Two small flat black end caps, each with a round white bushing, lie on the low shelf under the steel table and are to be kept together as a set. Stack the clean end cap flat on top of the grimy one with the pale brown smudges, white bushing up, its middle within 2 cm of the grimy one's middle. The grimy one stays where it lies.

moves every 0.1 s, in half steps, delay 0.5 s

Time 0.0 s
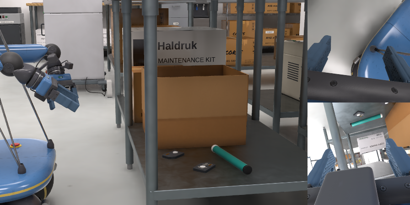C512 R439579598578558525475491597094e318525569 L413600677528588462423497437094e322538673

hold
R506500505494494498500
R515500513485486497500 L502500501
R528500526472474494500 L502500504
R546500539460460490500 L504498505
R556500549450450488500 L505498506
R561500555445444484500 L507500508
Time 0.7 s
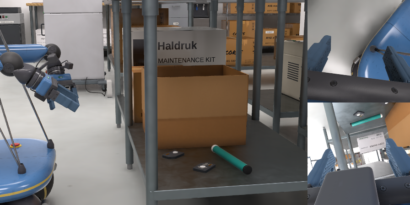C512 R440579598577558526474493596094e318525569 L413600677528588462423497437094e322538673

R563500556445442484500 L507500510
R564500555444440481500 L509500512
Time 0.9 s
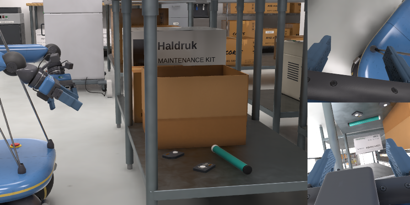C512 R442579600577559526468499595094e320526568 L413600677528588462423497437094e322538673

R564500555445440480500 L509500512
R563500556445438480500 L508500513
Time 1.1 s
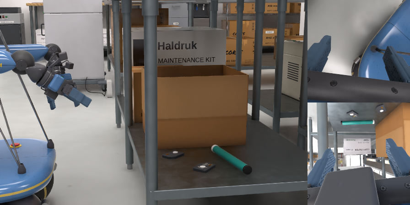C512 R449579606574560530449522583094e330533566 L413600678528588462423497437094e323538673

R561498555448438479500 L509500514
R561498555449438478500 L509500514
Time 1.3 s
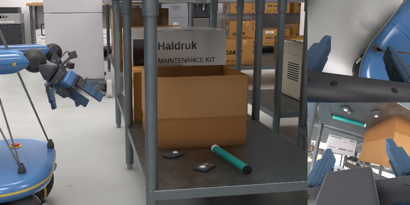C512 R456579612571562532435542563094e339538566 L414600679528588462423497437094e324539672

R562500554451436476500 L509500514
R562500554451436476500 L511500516
